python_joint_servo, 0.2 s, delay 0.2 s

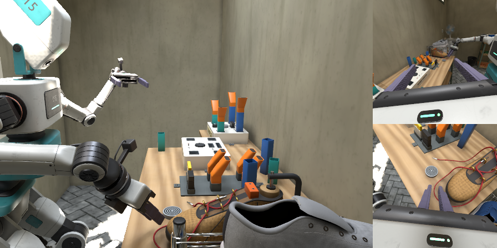R joints 110 92 -115 91 -59 57 -53, 484 -463 47, 48 43 -76, 67 -75 0, 22. L joints 33 50 18 101 -58 89 -31, 439 273 323, 32 -94 -15, -94 -33 7, 128. Torso joints 214. Base. Camera 445 -1091 431, 18 96 -22, 98 -18 1
right.servo_j([1.914, 1.602, -2.008, 1.591, -1.037, 0.991, -0.927])
right.gripper.move(0.022)
left.servo_j([0.584, 0.871, 0.321, 1.760, -1.015, 1.562, -0.535])
left.gripper.move(0.128)
torso.move(0.214)
base.move(0.000, 0.000, 0.000)

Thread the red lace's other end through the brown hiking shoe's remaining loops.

right.servo_j([1.898, 1.589, -2.018, 1.581, -1.021, 0.975, -0.958])
right.gripper.move(0.018)
left.servo_j([0.585, 0.871, 0.320, 1.760, -1.015, 1.562, -0.535])
